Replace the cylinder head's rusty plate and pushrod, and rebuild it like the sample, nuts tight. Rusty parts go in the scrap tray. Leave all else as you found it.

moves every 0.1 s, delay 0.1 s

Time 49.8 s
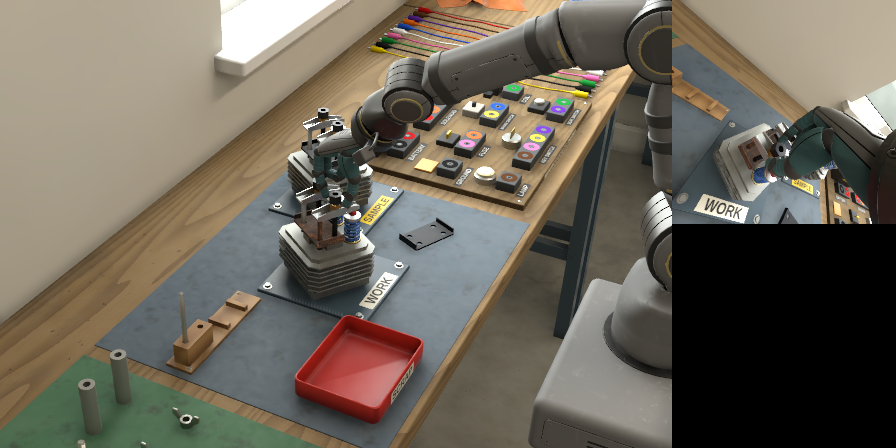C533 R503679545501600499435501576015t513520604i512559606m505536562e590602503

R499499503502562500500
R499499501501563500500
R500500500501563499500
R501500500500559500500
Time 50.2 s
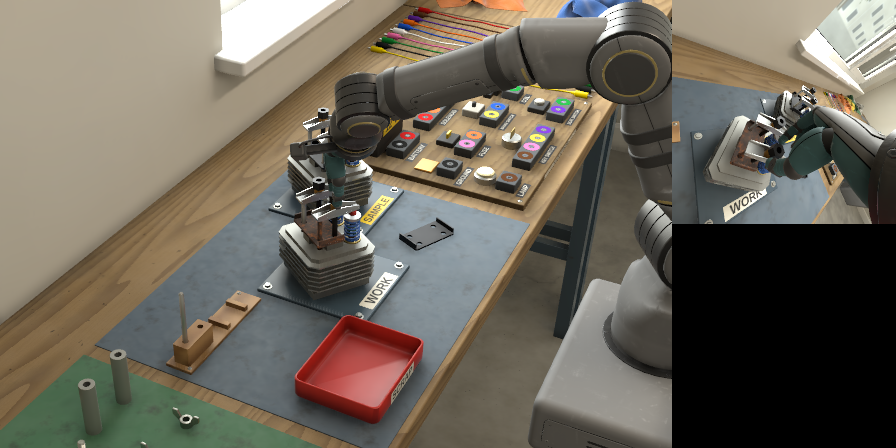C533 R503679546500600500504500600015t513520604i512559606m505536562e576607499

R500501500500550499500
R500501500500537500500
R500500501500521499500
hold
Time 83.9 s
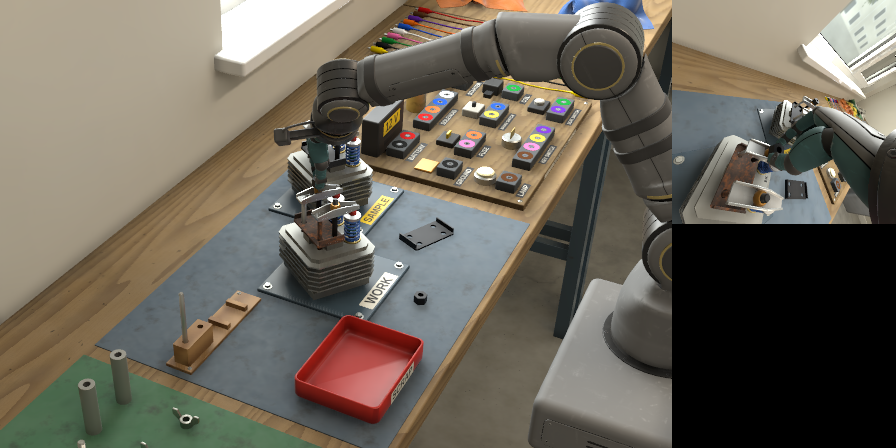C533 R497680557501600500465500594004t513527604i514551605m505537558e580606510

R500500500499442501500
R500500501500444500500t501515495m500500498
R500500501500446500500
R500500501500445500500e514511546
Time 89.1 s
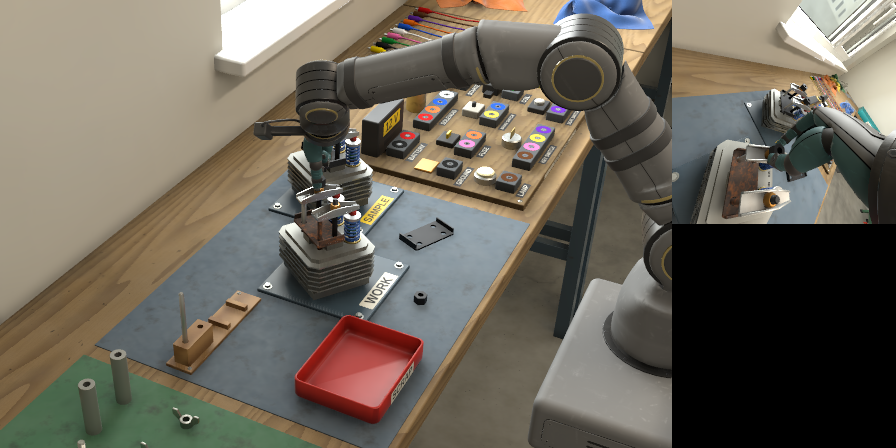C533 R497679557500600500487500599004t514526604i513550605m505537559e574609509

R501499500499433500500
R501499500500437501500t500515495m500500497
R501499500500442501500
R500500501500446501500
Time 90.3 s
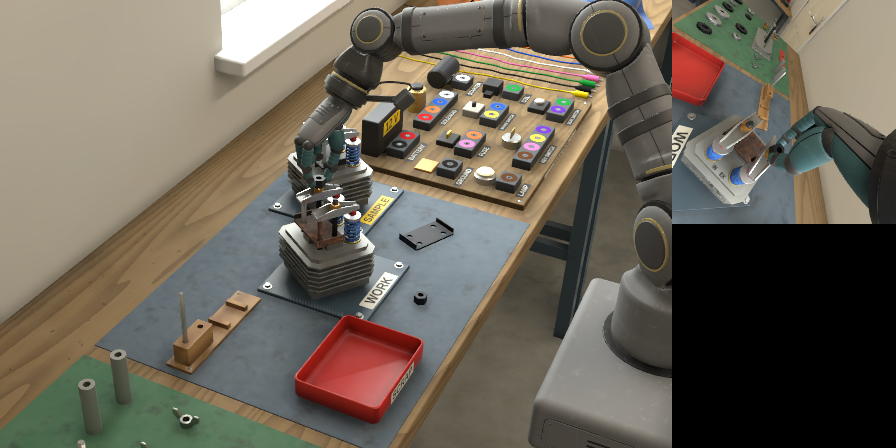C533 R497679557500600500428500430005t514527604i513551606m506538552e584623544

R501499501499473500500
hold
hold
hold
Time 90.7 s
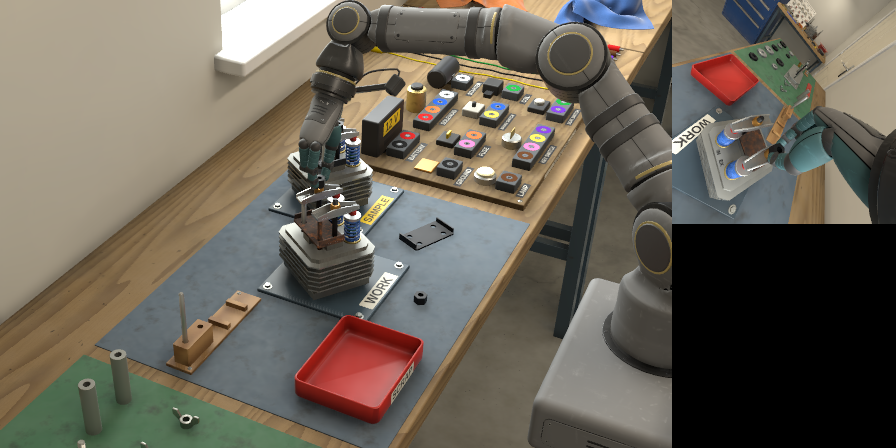C533 R497679557500600500447499415005t514527604i513551606m506538552e579629546

R500499501500505500500t500511497i502487496
R500499501501513500500t500504499i501495499
R500499501501530500500t500499500i500501500
R500499501500546500500t500499500i500501500
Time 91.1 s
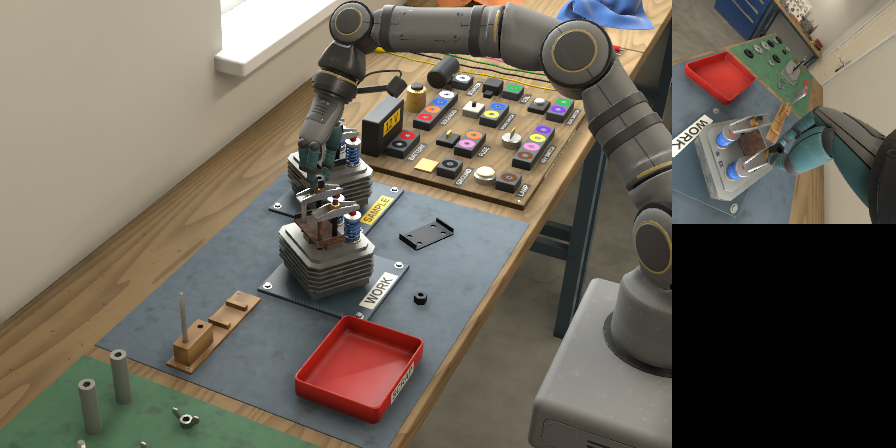C533 R497679557500600500436500423006t514526604i513552606m506538552e582626545

R500499501500557500500t500498500i499502500
R501500500500561500500t500498500i499502500
R501500500500562500500t501495500i500506499m500500501
R500501500500562500500t500495500m500500502
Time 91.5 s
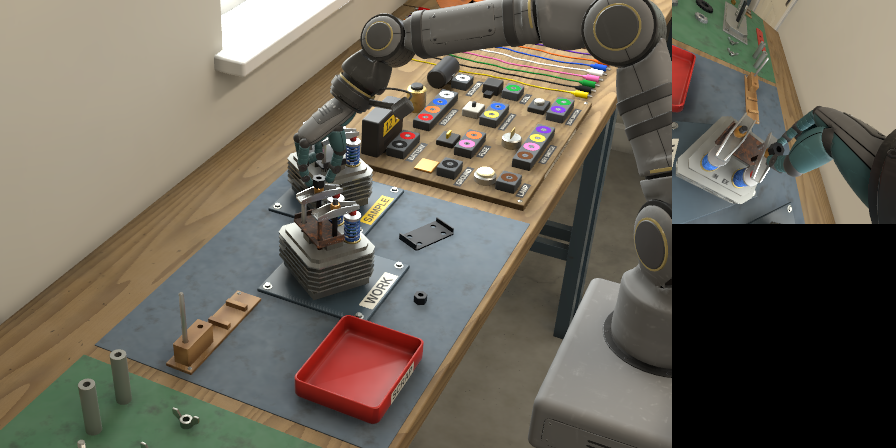C533 R497679557501600500401501483011t514523604i512556606m506538552e590611533

R500500501500559500500t499497500m500499506
R499499500500556500500i500501500
R499498500500554501500m500500505
R499498500501554501500i500499500m500500505
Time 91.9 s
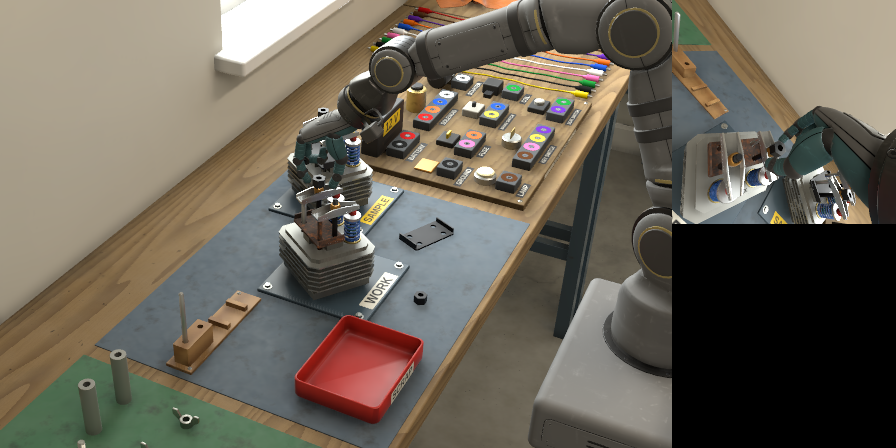C533 R497680557501600499413501550016t513520604i513559605m506537558e587604516

R499498501501555500500m500499503
R499498501502558499500m500500503
R499499502502561499500
R499500501502562499500
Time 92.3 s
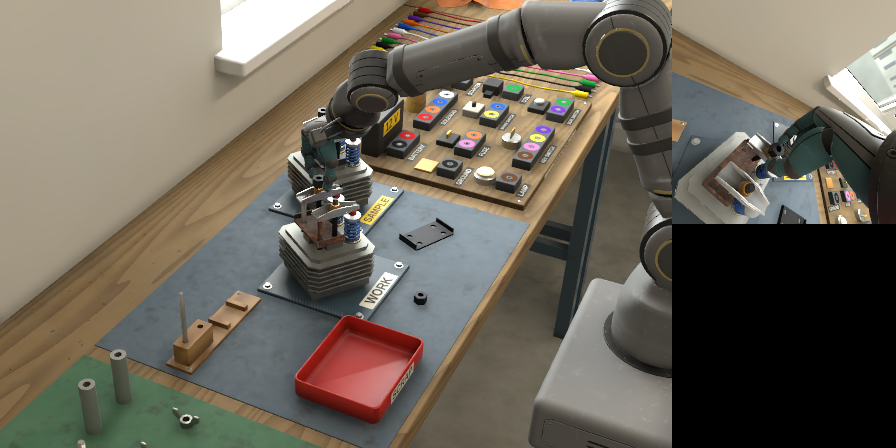C533 R497679557500600499464501593015t513520604i513559605m506537562e579606509

R499500501501562499500
R499500500501562499500
R500500500501558499500
R500501499501549499500
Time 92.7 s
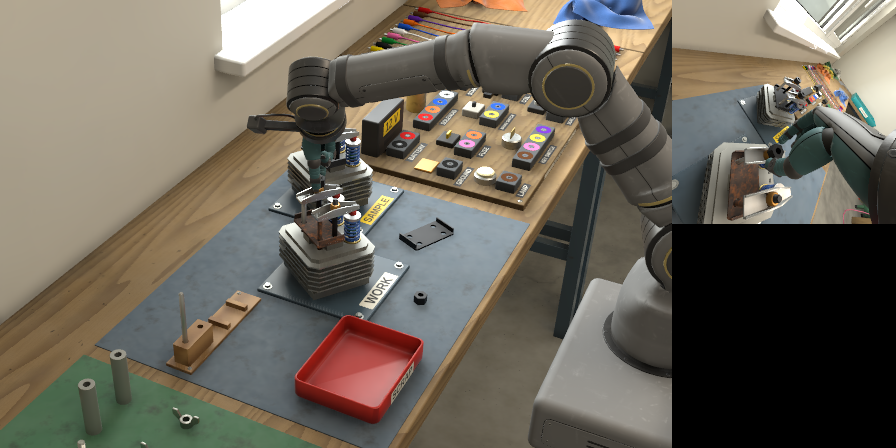C533 R497679557499600500537500593015t513520604i513559605m506537562e564617508

R501501499500536499500
hold
R501500501500508500500
hold
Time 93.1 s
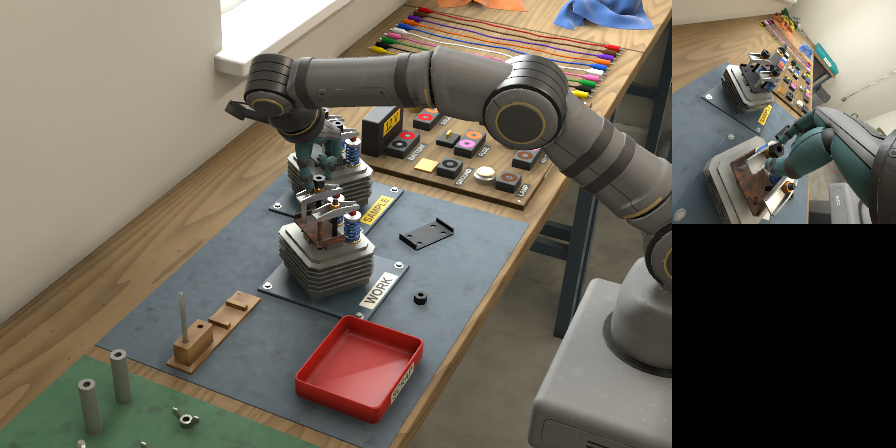C533 R497679556500600500564500577015t513520604i513559605m506537562e557626510

R500499501500500500500
hold
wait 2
R500500501500502500500t500505500i500495500
R500500501500504500500
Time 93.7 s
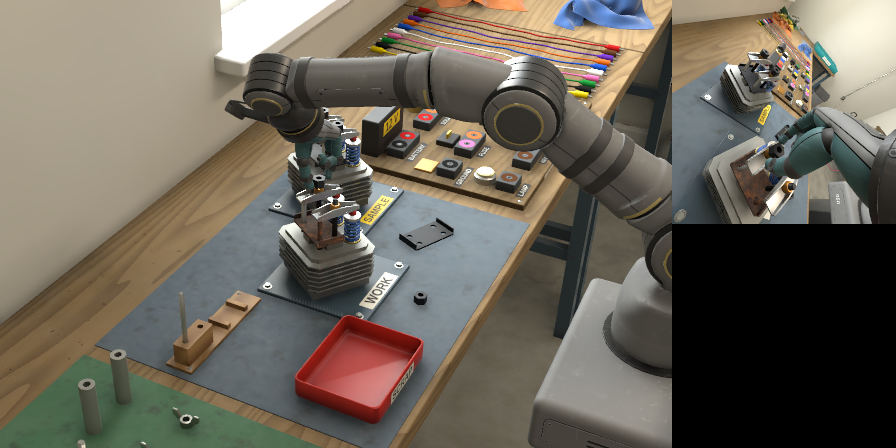C533 R497679557500600500565500576014t513521604i513558605m506537562e556626510

R500500501500503500500t500505500i500495500
R501500501500498500500t500504500i500495500
R501499500500488500500t500504500i501495500
R501499500500477500500t500502500i501495500e519476497
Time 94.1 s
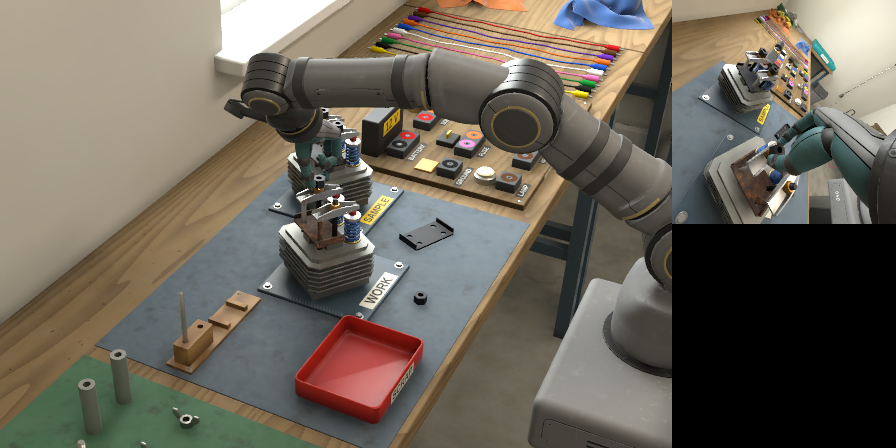C533 R497679557500600500564500577007t513525605i513552606m506537563e557625510

R500499501500461500500t500505498i501495498m500500499
R500499501500447500500t501511497i502489496m500500497
R500499500500438500500t501516494i502485494
R501499500499435500500m500500497
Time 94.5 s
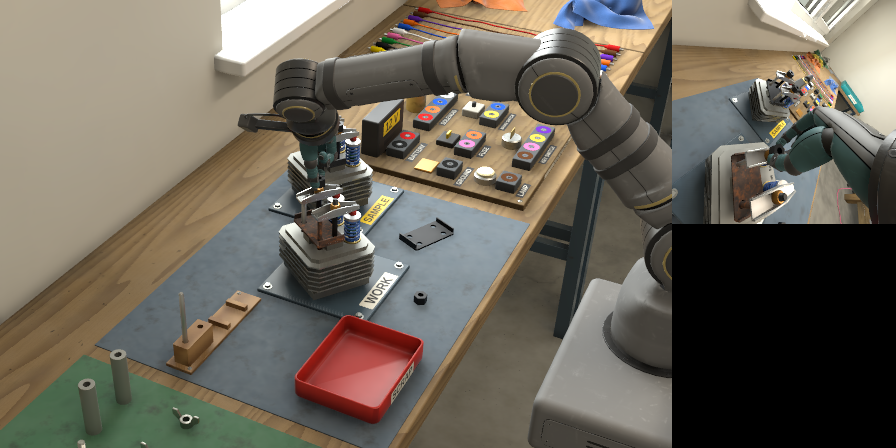C533 R497679557501600500513500599005t513526604i513551605m506537560e569613508

R501499500499434500500t501516494i502485494m500500497
R501499500499435501500
R501499500499438501500m500500497
R501499501499443501500
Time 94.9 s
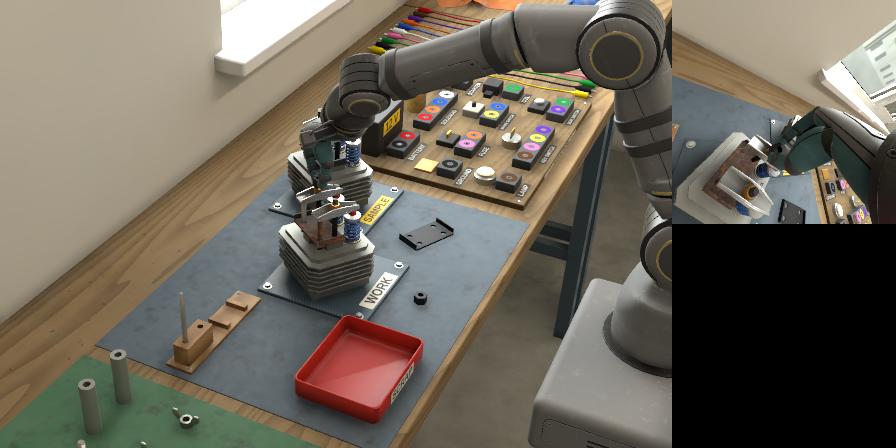C533 R497679556501600500439501579004t514528604i513552605m506537557e583605511

R500499501500446500500
R500500501500448500500t500514496i503483494m500500498
R500500501499447500500
R500499501498443501500
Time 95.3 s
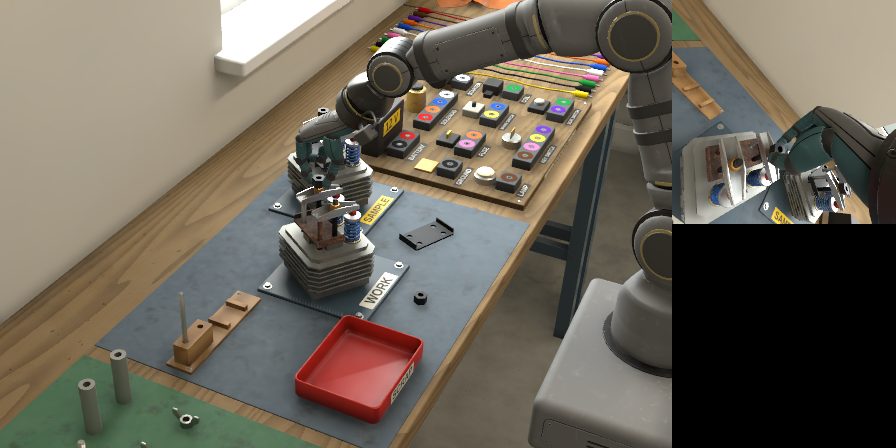C533 R497679556502600501404501527004t514528604i513552605m506537555e589605520

R500498502498440501500m500500498e504526557
R500498502498445501500
R500499502498456501500
R500499502498474501500
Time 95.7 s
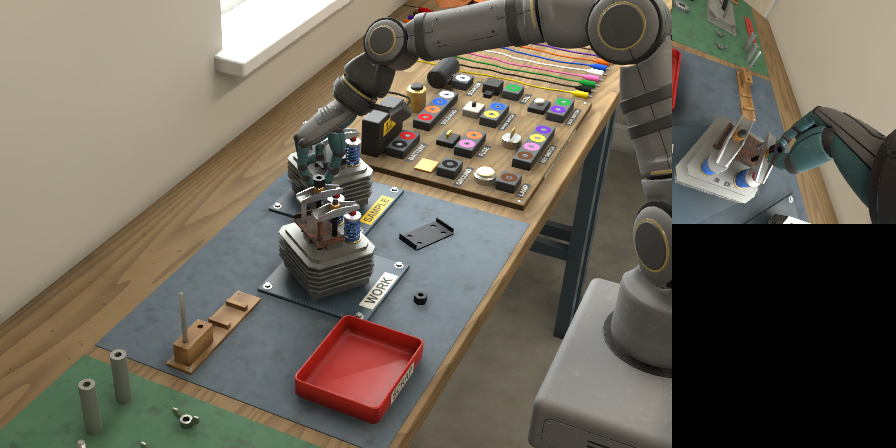C533 R497679557500600501407501463004t514527604i513551605m506537553e589614537

hold
R500499501499497500500
hold
hold
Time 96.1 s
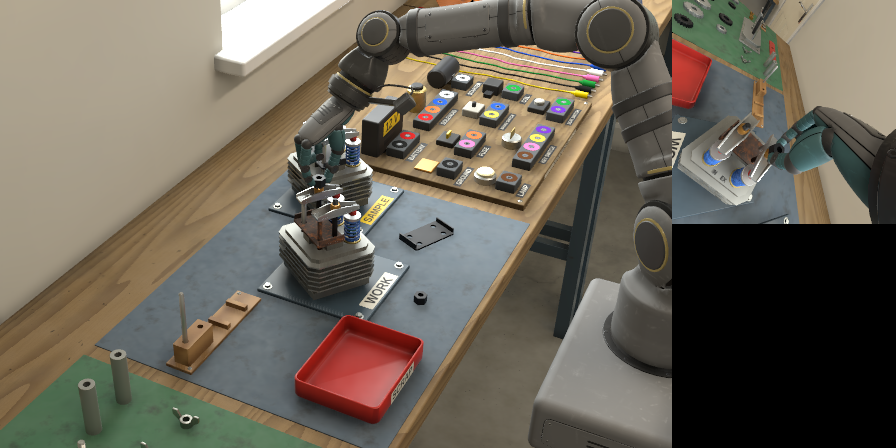C533 R497679557500600500412500453004t514527604i513551605m506537553e588616539

R500499501500505500500t500511496i502488496
R500499501500513500500t500504499i501496499
R500499501500530500500t500499500i500501500
R500500501500547500500t500499500i500501500
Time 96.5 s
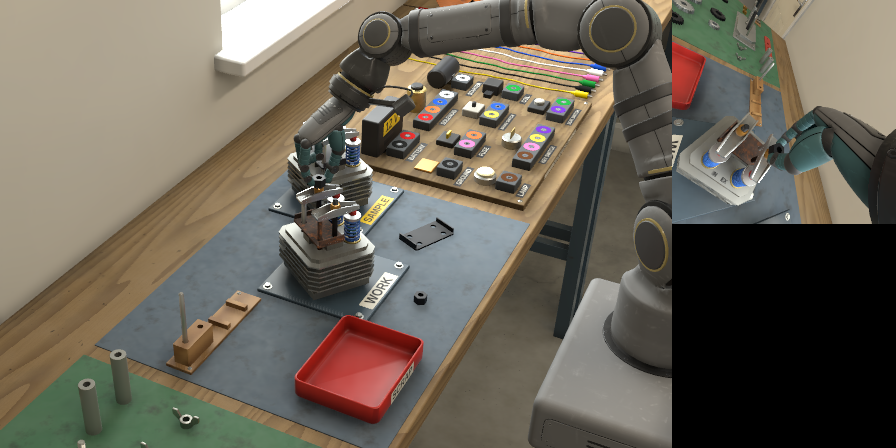C533 R497679557500600500406500466006t514526605i513552605m506537553e589613536

R501500500500557499500t500498500i499502500
R501500500500560500500t500498500i499502500
R500499500500558500500t501495500i500504500m500500501
R500499500500556501500t500496500i500504500m500498503
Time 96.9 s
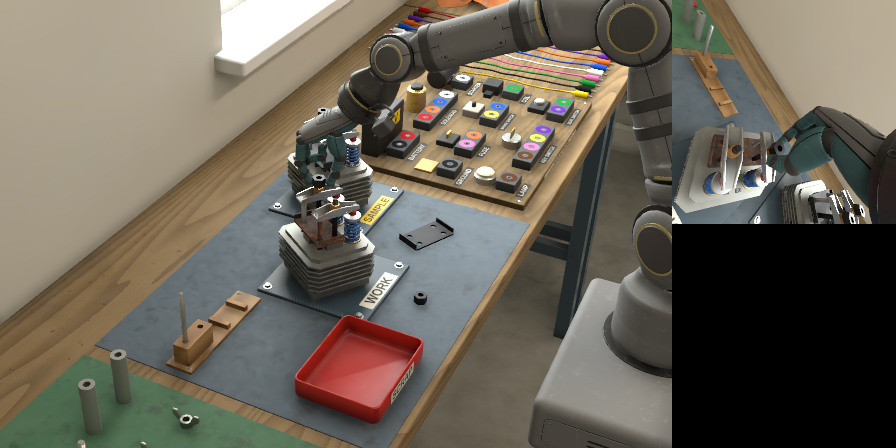C533 R497680557501600500406501534011t513523605i512556606m506537553e589605519

R499498499500555500500m500499506
R500499500501559500500t499499500i500501500m499500507
R499499501502562500500m499500505
R499499502502565500500m500500502
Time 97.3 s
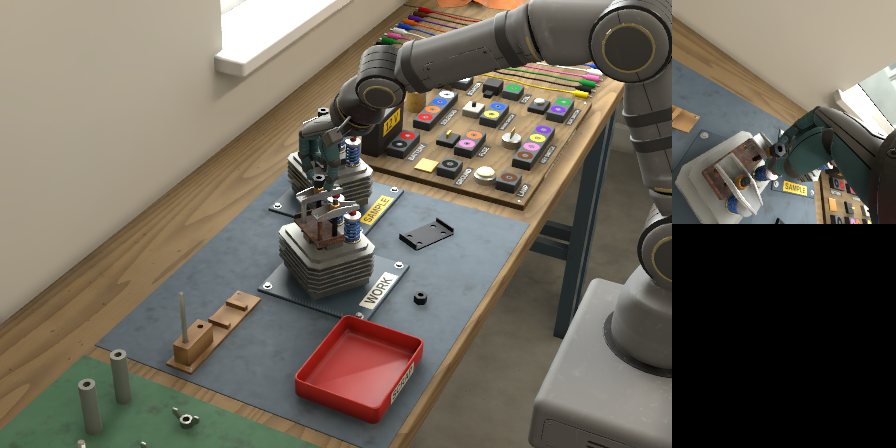C533 R497679556500600498449501586014t513520605i513559606m505536560e582605509

R499499502502561499500m500500502
R500500501501551499500
R501501500501537499500
R501501500500520499500m500501501
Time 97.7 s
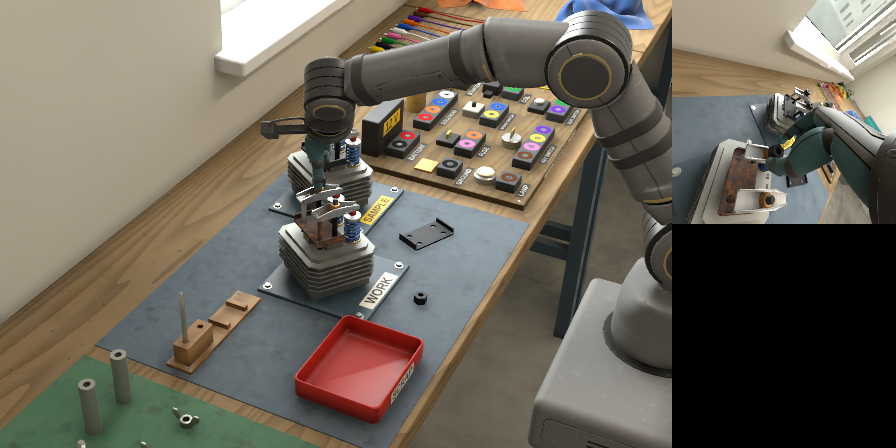C533 R497679557500600500510500599014t513520605i513559606m505536562e570612507

hold
hold
R500500500500500500500
hold
hold
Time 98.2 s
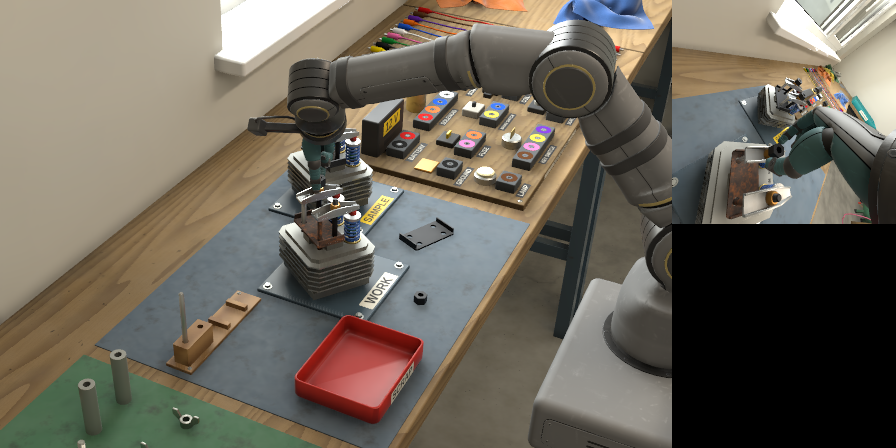C533 R497679557500600500518500598015t513520605i513559606m505537562e568613507

R500500501500501500500t500506500i500493500
R500500501500502500500
R500500501500501500500i501493500
R501499501500497500500t500505500i501493500
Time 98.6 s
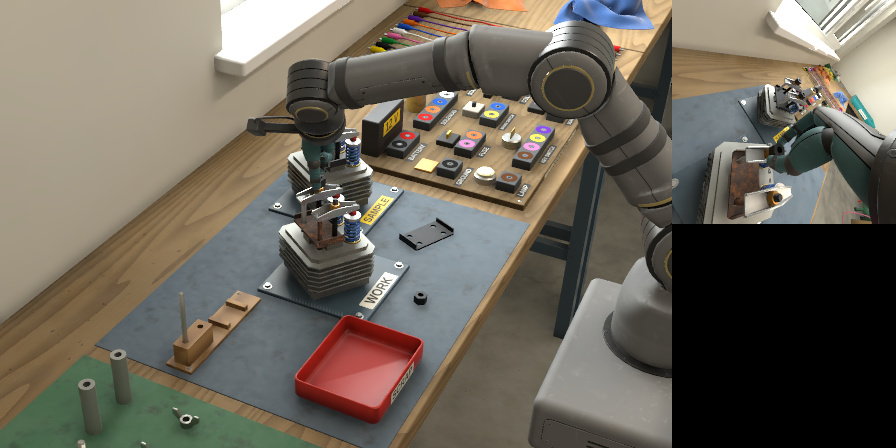C533 R497679557500600500519500598007t513525605i513553606m505537562e567614507

R501499500500488500500t500501499i500497499
R501499500500478500500t500507498i501491497m500500499
R500500500500463500500t501513495i502486494m500500497
R500499501500450500500t501516494i503483493
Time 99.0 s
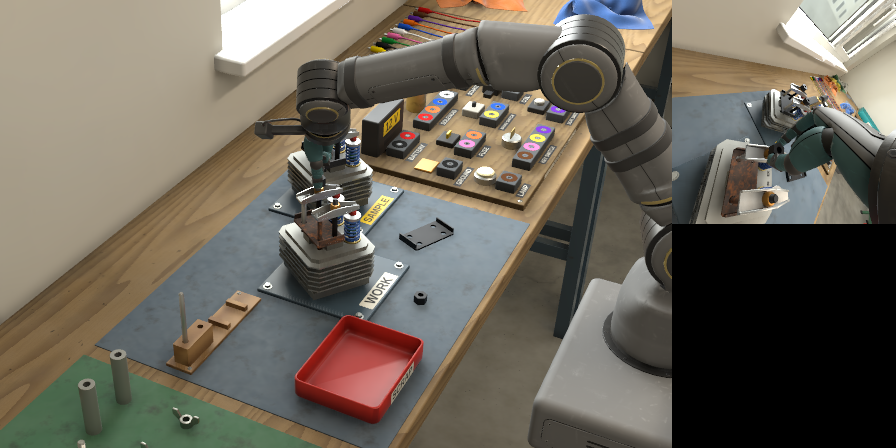C533 R497679557500600500497500600005t513526604i513551606m505537561e572610507

R500499500500442500500m500500497
R501499500499440500500t501516495m500500497
R501499500499441500500
R501499500499444500500t501515495m500500497
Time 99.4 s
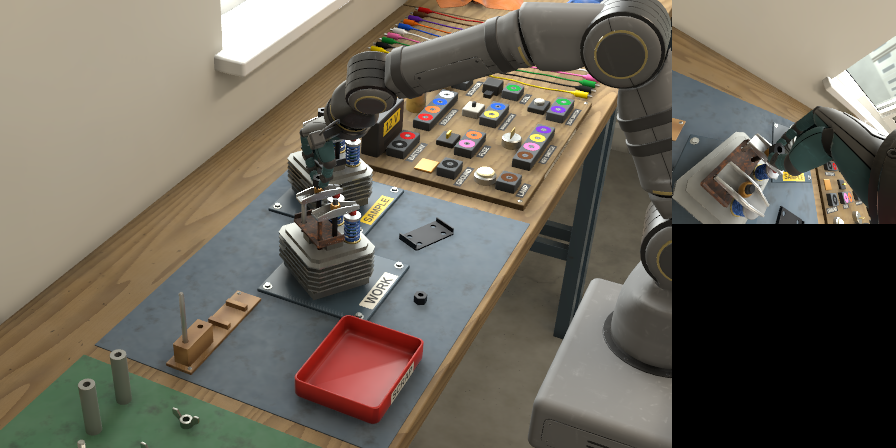C533 R497679557501600499433501574004t514528604i513552605m505537558e584604511

R500499501500446501500
R500500501500447501500e514507539
R500499501499445501500i503482493m500500498
R500499501499443500500
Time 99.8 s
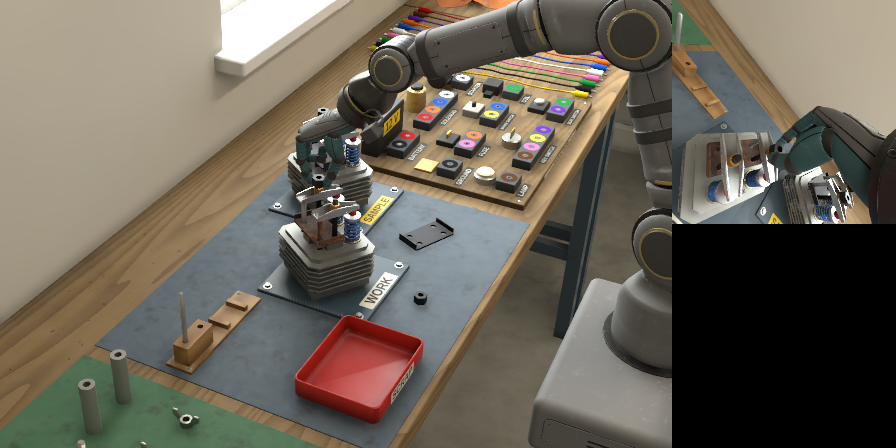C533 R497679557501600501402501518004t514528604i513552605m505537555e589606522

R500498501498444501500
R500498501498451501500t500514495m500501498
R500499501498464501500
R500499501499480500500
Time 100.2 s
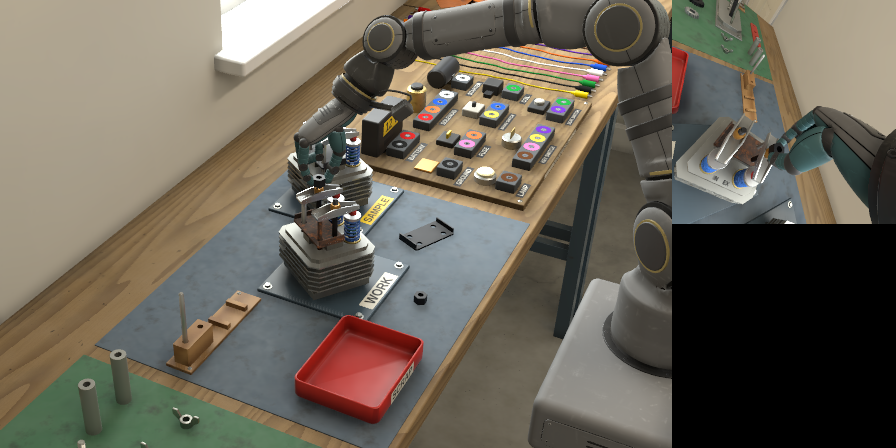C533 R497679557500600501408500460005t514527604i513551605m506538553e589614537

hold
hold
hold
R500499500500504500500t500508498i502490497
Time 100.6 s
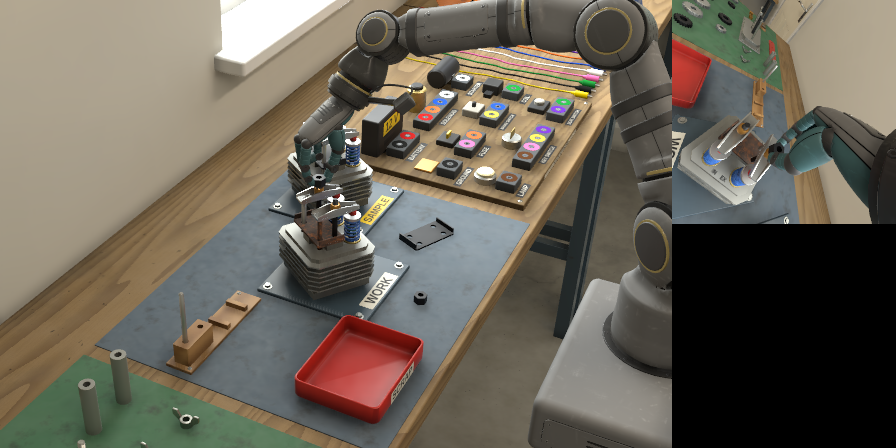C533 R497679557500600500411500454005t514527604i513551605m506538553e588616538

R500499500500512500500t500501500i500499500
R500499500500530500500t500499500i500501500
R501499500500547500500t500499500i500502500
R501500500500557500500t500498500i500502500
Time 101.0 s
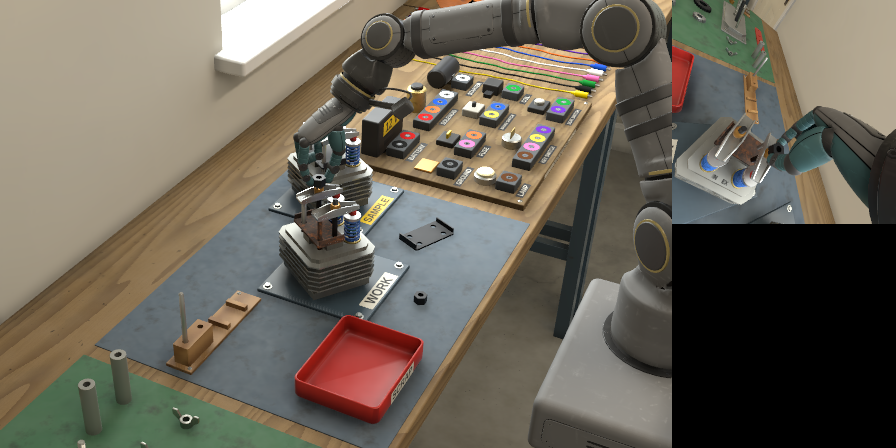C533 R497679557500600500402500481008t513525604i513553606m506538553e590611532

R501500500500559500500t501498500i500502500
R500500500500558500500t500495500i499505500m500500502
R500499500500556500500i500504499m500499506
R499498500500556500500t499497500m500498506
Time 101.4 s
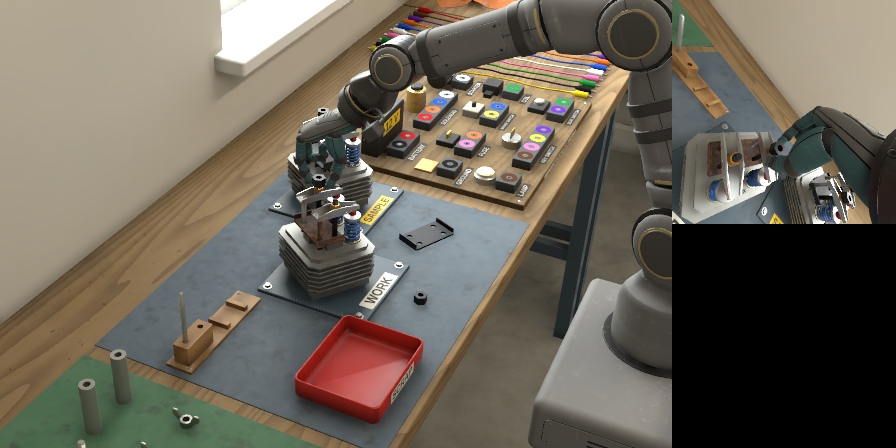C533 R497679557501600499413501549014t514521604i513558606m506538555e587604515

R500499501501559500500i500501500m500499506
R499499502501562500500m500500504
R499499502502565500500i500499500m500500503
R500499501502561499500
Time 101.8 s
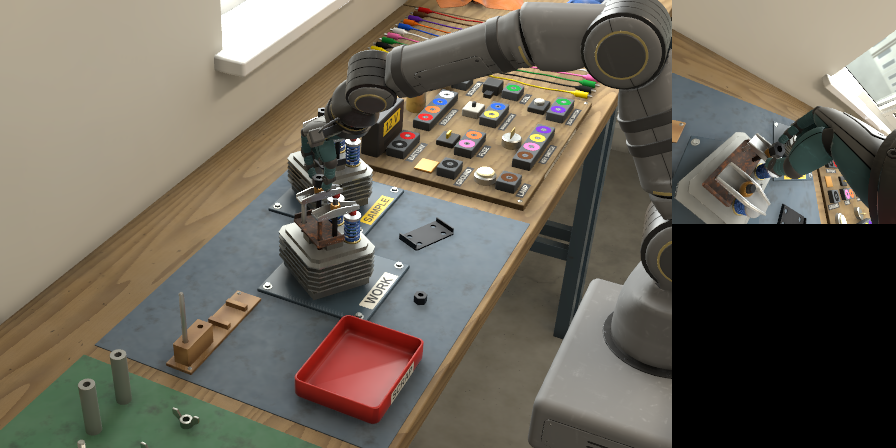C533 R497679557499600498466501594015t513520604i513559605m506537561e579607508

R500500500502552499500
R501500500501537499500
R500501500500520499500
hold
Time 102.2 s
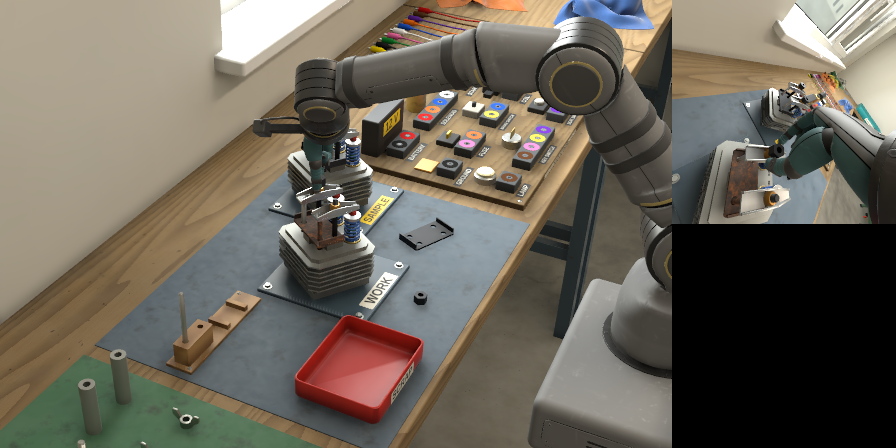C533 R497679557499600500516500599015t513520604i513558605m506536562e568613507

hold
hold
R501499501500501500500t500502500i500499500
Rt500505500i500496500
R500499501500500500500
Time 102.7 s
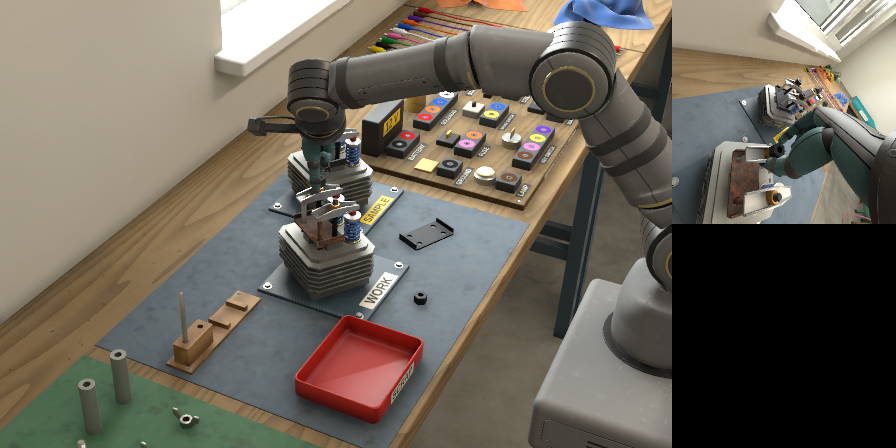C533 R497679557500600500518500598014t513521604i513558605m506536562e568614507

R500500501500496500500t500505500i500496500
R500500501500488500500t500504500i500496500
R501500501500478500500t499504500i500496500
R501500501500463500500t499499500i500495500
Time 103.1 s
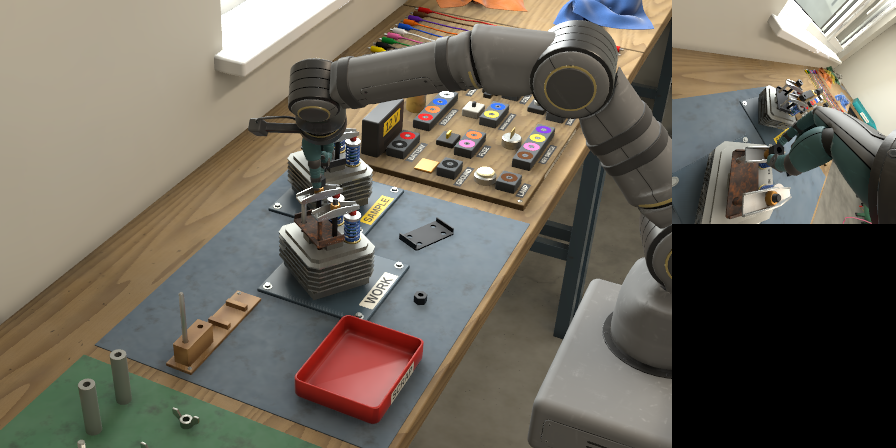C533 R497679557500600500511500599007t513526605i513553605m506536562e570612507

R501500501500451500500t500503499i501497499
R500500500500443500500t500510497i501492497m500500499
R500499500500441500500t501517495i502487495m500500497
R500499500499442500500t501517494i502485494
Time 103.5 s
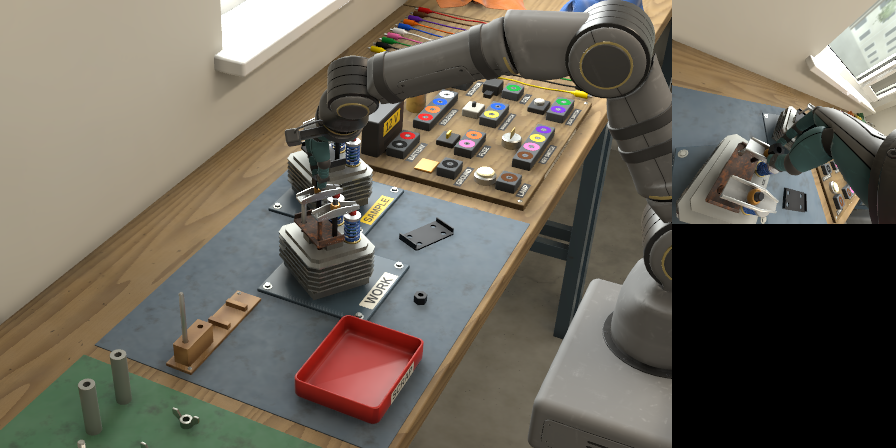C533 R497679557501600500455500589005t513526604i513552605m506536561e582605509

R501499501499444500500m500500497
R500499501500446501500i503484494m500500497
R500499501500446501500e514506539
R500499501500444501500m500500497
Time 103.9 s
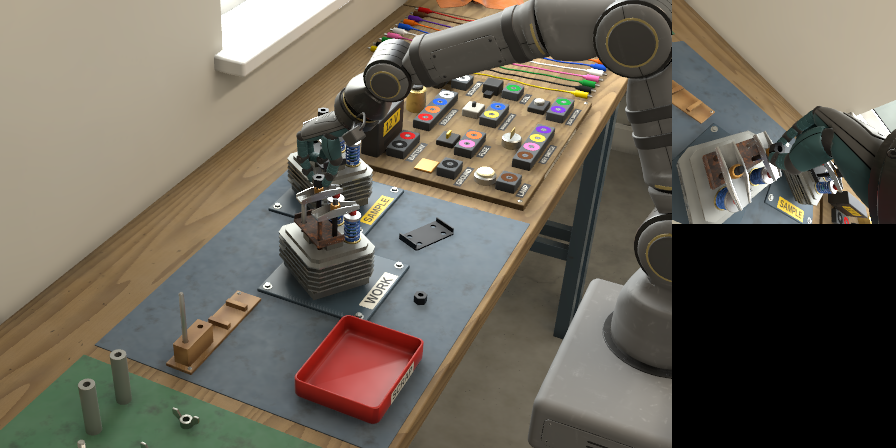C533 R497679557501600500409501542004t513528604i513552605m506537558e588605518

R499498501499442500500
R499498500499440501500
R499498500498439500500m500500498
R500498500498443500500
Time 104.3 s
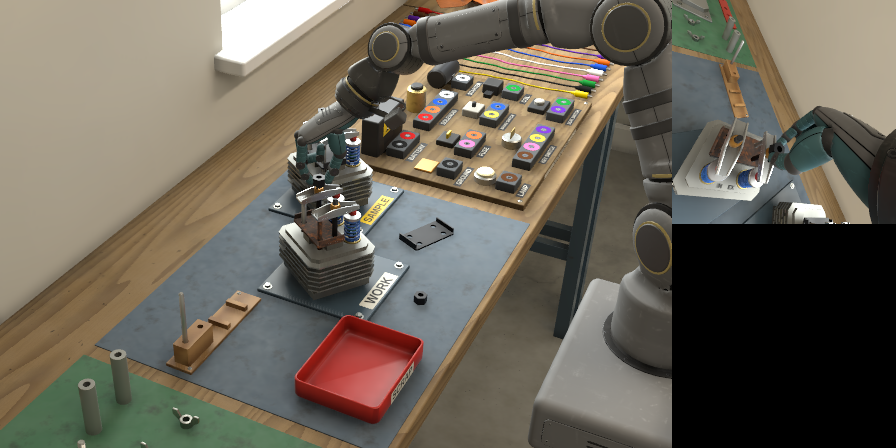C533 R497679557500600501403501474004t513527604i514552605m506537555e589613535

R500500501499452500500
R501498501499466500500m500501499
R501492500
R507486499500491500500
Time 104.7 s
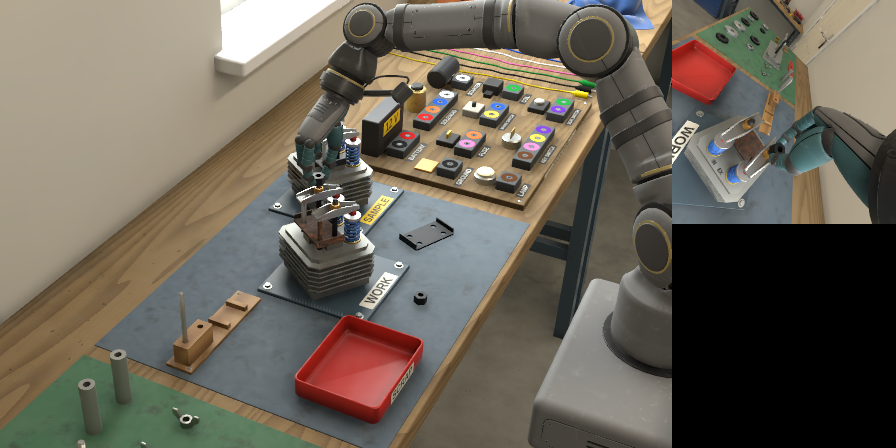C533 R497678557500600500431500428004t512527604i514552605m506537553e582623543

R517482498500493500500
R533485497500488500500
R549493495500483500500
R559506494500480499500
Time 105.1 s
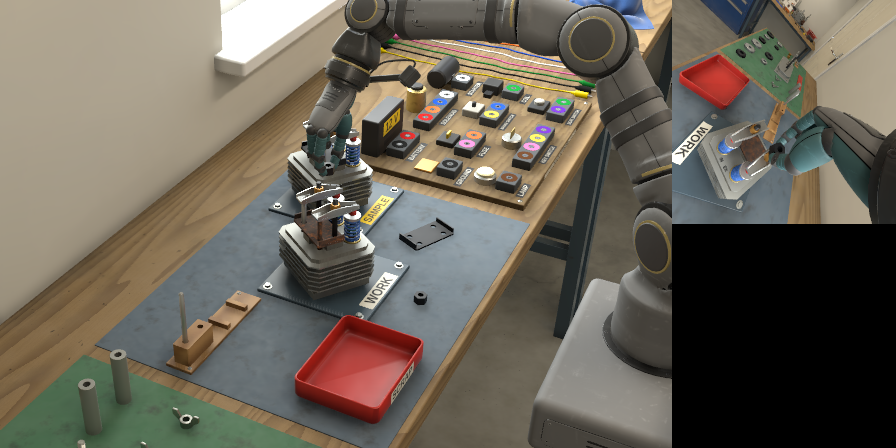C533 R504673556500600500439500421004t512528604i514552605m506538553e588619542

R562520494500479499500
R556534494499480499500t503515495
R548546495499483499500
R538555496500486499500
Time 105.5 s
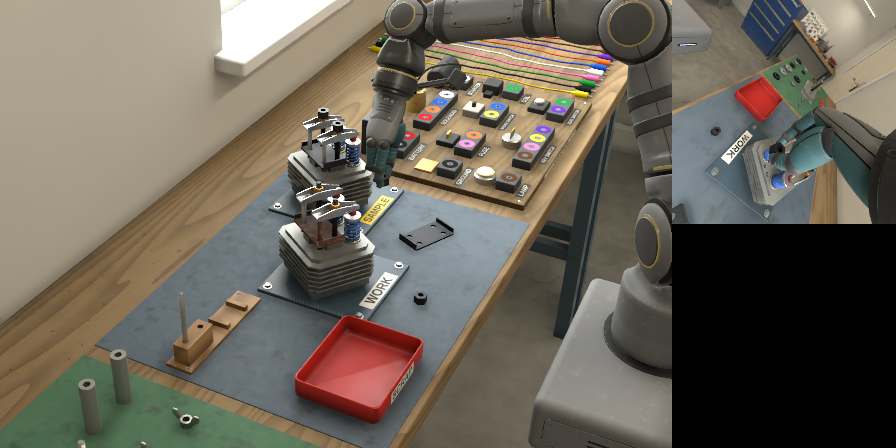C533 R524680553500600500460500408004t513527604i514552605m506538553e598614541

R529560497500490500500
R521562498500492500500
R513562499
R507555499
